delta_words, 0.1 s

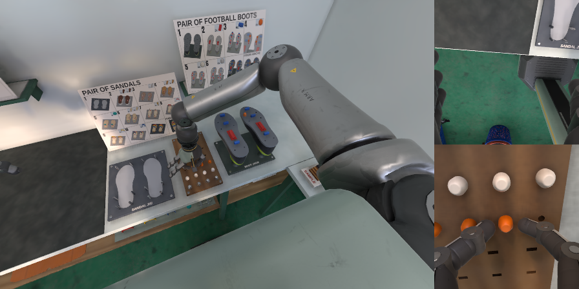R -109 640 359, -3 100 -1, -94 -3 -35, 23, tips 0 -21 145, 23 102 129, 0 19 146, -23 102 130. L -538 326 146, 0 100 0, 93 0 36, 126, tips 0 76 145, 23 -74 147, 0 -74 147, -23 -74 147. Base. Head -21 53. Camera 659, 0 80 60, 100 0 0

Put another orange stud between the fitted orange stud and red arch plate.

R down 1 tipaway 0 close 1t500501500i500500500m500499500r500500500 L right 0 tipaway 0 B500500500
